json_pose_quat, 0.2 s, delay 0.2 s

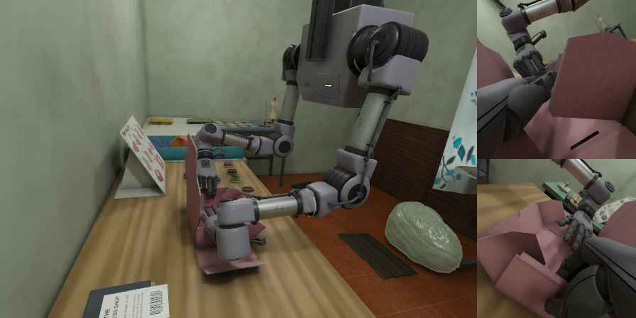R 396 -122 829, 1 14 -99, 3 99 14, 3, tips 15 37 123, 21 55 124, 5 56 124, -12 43 56, -28 40 50. L 395 82 780, -5 -46 -88, -2 89 -46, 29, tips 55 -104 74, 30 -143 97, 5 -153 102, -20 -145 97, -44 -122 85. Base. Camera 564 726 1256, -29 -91 -31, -96 29 6
{"right": {"position": [0.396, -0.122, 0.829], "rotation": [0.003, 0.016, 0.998, 0.068], "gripper": 0.003, "thumb": [0.015, 0.037, 0.123], "index": [0.021, 0.055, 0.124], "middle": [0.005, 0.056, 0.124], "ring": [-0.012, 0.043, 0.056], "little": [-0.028, 0.040, 0.050]}, "left": {"position": [0.395, 0.082, 0.780], "rotation": [0.029, 0.005, -0.971, 0.239], "gripper": 0.029, "thumb": [0.055, -0.104, 0.074], "index": [0.030, -0.143, 0.097], "middle": [0.005, -0.153, 0.102], "ring": [-0.020, -0.145, 0.097], "little": [-0.044, -0.122, 0.085]}, "base": [0.000, 0.000, 0.000]}

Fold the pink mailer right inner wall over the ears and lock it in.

{"right": {"position": [0.396, -0.122, 0.817], "rotation": [0.002, 0.019, 0.998, 0.057], "gripper": 0.000, "thumb": [0.020, 0.066, 0.109], "index": [0.020, 0.041, 0.118], "middle": [0.005, 0.044, 0.118]}, "left": {"position": [0.392, 0.081, 0.775], "rotation": [0.043, 0.008, -0.969, 0.244], "gripper": 0.030, "index": [0.030, -0.144, 0.097], "ring": [-0.020, -0.144, 0.098], "little": [-0.045, -0.122, 0.085]}}
